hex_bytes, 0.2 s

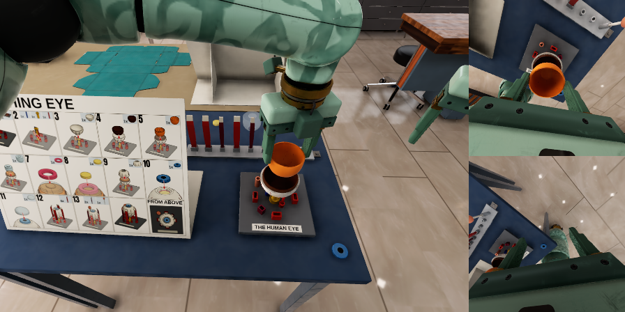R 362 265 262, 1 100 0, 81 0 -59, 85. L 99 302 282, -1 100 -1, 98 1 21, 67. Base. Camera 487, 0 74 67, 100 0 0

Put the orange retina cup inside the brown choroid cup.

8008008008008008003A67FB80788A7FF7FB8166F3800800800
